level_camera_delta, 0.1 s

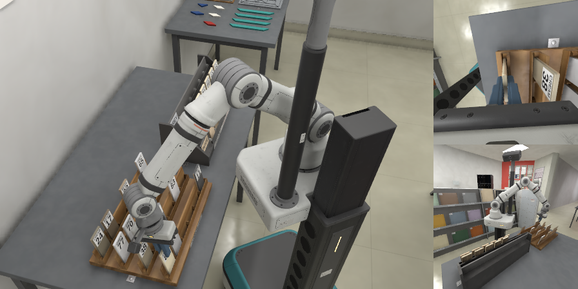R -137 1001 602, 20 98 -6, -95 21 24, 6. Base. Camera 1113, 1 69 72, 100 -1 0

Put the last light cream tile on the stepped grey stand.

R493459502500500500494 B500500500
